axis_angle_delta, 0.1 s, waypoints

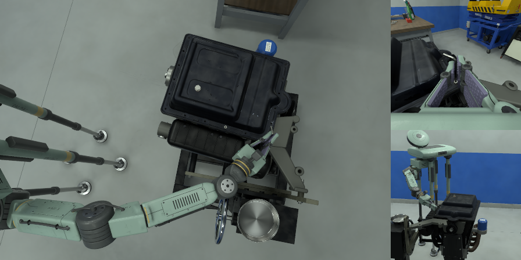R 514 830 1011, -16 94 -30, 99 17 -1, 4. Camera 476 552 1885, -14 9 -99, 56 83 0

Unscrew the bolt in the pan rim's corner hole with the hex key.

position: -0.1 0.0 0.2; rotation: -0.08 -0.10 0.99 3.1; gripper: 0.0
